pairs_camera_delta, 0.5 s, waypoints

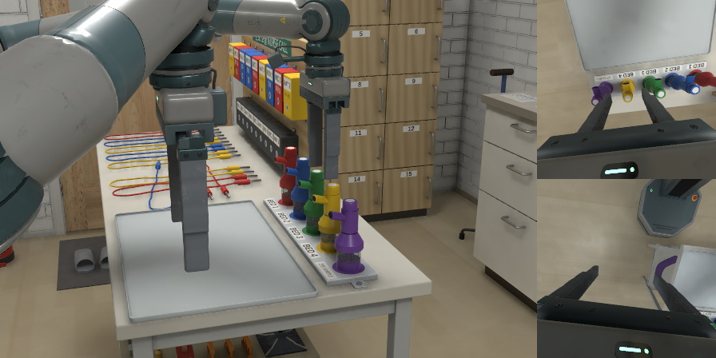R -88 59 749, 1 95 31, -23 -30 93, 128. L 99 -24 1231, 2 95 31, -27 -29 92, 70. Base. Camera 540, -1 -95 -31

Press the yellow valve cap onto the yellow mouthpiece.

R: position x=+0 y=+0 z=+0 rotation rx=+0.0 ry=+0.0 rz=-0.1 | L: position x=-96 y=-29 z=-36 rotation rx=-0.2 ry=+0.0 rz=+0.2 | base forward=+0 left=+0 turn_left=+0.0
